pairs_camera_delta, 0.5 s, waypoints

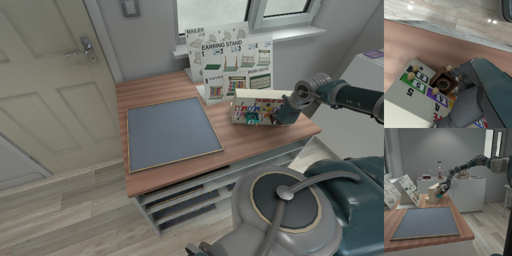R 382 -74 720, 6 -28 96, -4 96 28, 68, tips 15 -10 124, 14 102 125, 6 43 74, -10 40 66, -22 39 59. Base. Head -50 48. Camera 1421, 0 -67 -74

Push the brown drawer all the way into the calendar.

position x=+1 y=+1 z=+6 rotation rx=+3.8 ry=+0.4 rz=-0.4 grip=-17 thumb thumb_x=+2 thumb_y=+28 thumb_z=+4 index index_x=+1 index_y=-7 index_z=+2 middle middle_x=+0 middle_y=+0 middle_z=+0 ring ring_x=+0 ring_y=+0 ring_z=+0 little little_x=+1 little_y=+0 little_z=+0 | base forward=+0 left=+0 turn_left=+0.0
